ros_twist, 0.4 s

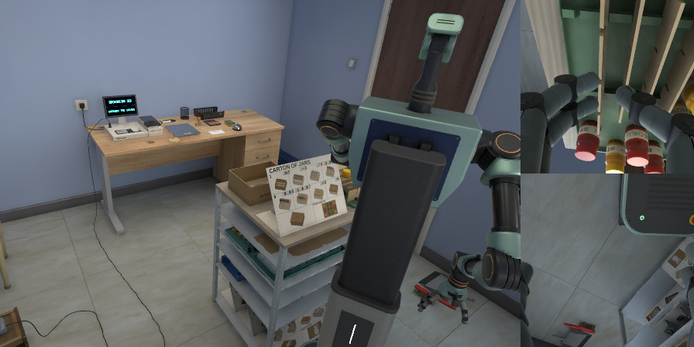R 98 -279 801, 0 1 -100, -9 100 1, 126, tips 0 -75 146, 12 74 147, -12 74 147. L 674 156 997, 18 -19 -97, 49 87 -8, 14, tips 0 16 145, 12 -15 147, -12 -15 147. Base. Camera -1021 25 1751, 83 34 -45, 42 -90 9

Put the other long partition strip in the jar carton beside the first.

right_twist: {linear: {x: 0.000, y: 0.000, z: 0.000}, angular: {x: 0.00, y: 0.00, z: 0.00}}
right_gripper: {position: 0.126}
right_thumb: {thumb_x: 0.000, thumb_y: 0.000, thumb_z: 0.000}
right_index: {index_x: 0.000, index_y: 0.000, index_z: 0.000}
right_middle: {middle_x: 0.000, middle_y: 0.000, middle_z: 0.000}
left_twist: {linear: {x: -0.010, y: -0.026, z: -0.061}, angular: {x: 0.00, y: 0.00, z: 0.00}}
left_gripper: {position: 0.014}
left_thumb: {thumb_x: 0.000, thumb_y: 0.000, thumb_z: 0.000}
left_index: {index_x: 0.000, index_y: 0.000, index_z: 0.000}
left_middle: {middle_x: 0.000, middle_y: 0.000, middle_z: 0.000}
cmd_vel: {linear: {x: 0.000, y: 0.000}, angular: {z: 0.000}}
